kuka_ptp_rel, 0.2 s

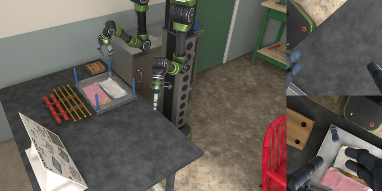R joints -2 -11 143 -35 -108 -137, 361 -266 997, -1 3 -100, -51 86 3, 36, tips 0 -27 145, 12 26 147, -12 26 146. L joints 24 -12 137 -13 -88 -163, 371 375 967, 1 0 -100, 71 70 0, 113, tips 0 66 146, 12 -64 146, -12 -64 147. Torso joints 654. Base. Camera 1122 1303 1918, -46 -65 -61, -82 58 0

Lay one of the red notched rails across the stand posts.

R: PTP_REL {A1 -2.24, A2 3.12, A3 -2.00, A4 -0.56, A5 0.14, A6 -1.38}
R: GRIP(36.3)
L: PTP_REL {A1 -0.14, A2 0.64, A3 0.22, A4 -0.08, A5 -0.86, A6 -0.09}
